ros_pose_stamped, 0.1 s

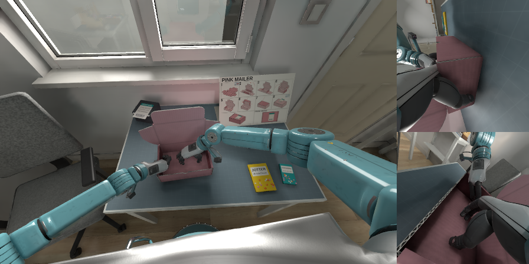R 440 -20 17, 1 0 -100, 9 100 0, 58, tips 15 11 124, 21 83 125, 4 83 125. L 465 115 28, 75 1 -66, -1 100 0, 12, tips 21 -32 125, 21 -59 123, 4 -59 124. Base. Camera 133 -12 654, 60 -9 -80, -15 -99 0
right_pose: {position: {x: 0.4404, y: -0.0201, z: 0.0173}, orientation: {x: 0.043, y: 0.999, z: 0.000, w: 0.006}}
right_gripper: {position: 0.0575}
right_thumb: {thumb_x: 0.0152, thumb_y: 0.0107, thumb_z: 0.1244}
right_index: {index_x: 0.0212, index_y: 0.0831, index_z: 0.1254}
right_middle: {middle_x: 0.0043, middle_y: 0.0832, middle_z: 0.1252}
left_pose: {position: {x: 0.4648, y: 0.1154, z: 0.0281}, orientation: {x: -0.002, y: 0.910, z: 0.003, w: 0.415}}
left_gripper: {position: 0.0118}
left_thumb: {thumb_x: 0.0207, thumb_y: -0.0321, thumb_z: 0.1248}
left_index: {index_x: 0.0206, index_y: -0.0587, index_z: 0.1235}
left_middle: {middle_x: 0.0039, middle_y: -0.0591, middle_z: 0.1236}
base: {forward: 0.0000, left: 0.0000, turn_left: 0.000}

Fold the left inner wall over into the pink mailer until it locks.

right_pose: {position: {x: 0.4368, y: -0.0252, z: 0.0044}, orientation: {x: 0.041, y: 0.999, z: -0.019, w: 0.001}}
right_gripper: {position: 0.0590}
right_thumb: {thumb_x: 0.0142, thumb_y: 0.0097, thumb_z: 0.1243}
right_index: {index_x: 0.0212, index_y: 0.0821, index_z: 0.1254}
right_middle: {middle_x: 0.0041, middle_y: 0.0842, middle_z: 0.1264}
left_pose: {position: {x: 0.4635, y: 0.1171, z: 0.0157}, orientation: {x: 0.004, y: 0.899, z: 0.002, w: 0.437}}
left_gripper: {position: 0.0234}
left_thumb: {thumb_x: 0.0177, thumb_y: -0.0256, thumb_z: 0.1238}
left_index: {index_x: 0.0206, index_y: -0.0662, index_z: 0.1245}
left_middle: {middle_x: 0.0039, middle_y: -0.0657, middle_z: 0.1246}
